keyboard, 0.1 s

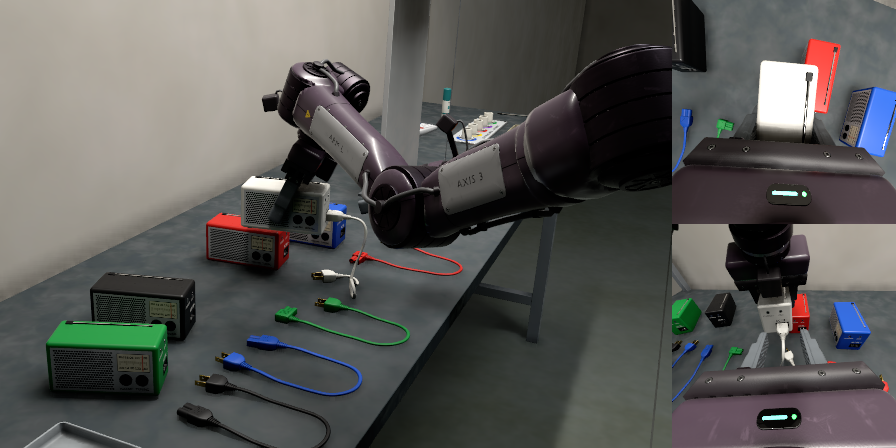R 70 374 1147, -92 34 19, 20 0 98, 46. L -66 396 1159, -40 91 7, 18 0 98, 60. Camera 1319, 2 34 94, 100 -5 0

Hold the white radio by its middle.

L> d2 w1 x10
